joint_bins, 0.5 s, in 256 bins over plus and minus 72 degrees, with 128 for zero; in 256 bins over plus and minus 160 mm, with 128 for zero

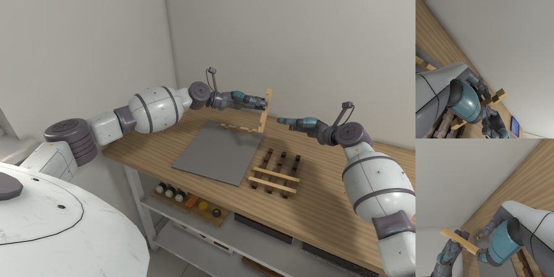R joints 91 30 -49 66 -73 48 -114, 977 -59 160, -4 100 1, 82 4 -57, 20, tips 22 30 154, 22 86 155, 8 54 93. L joints 112 33 -83 65 133 -32 62, 1005 27 202, 2 -100 -2, -83 -2 56, 11, tips 21 -43 153, 34 -75 154, 8 -74 154. Torso joints 389. Base. Camera 129 -189 710, 71 37 -60, 43 -90 -6

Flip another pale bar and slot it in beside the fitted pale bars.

129 126 126 129 125 125 132 43 128 128 128 128 128 128 128 128 128 128 128 128 128 128 128 128 0 128 128 128 128 128 128 128 128 128 128 128 128 128
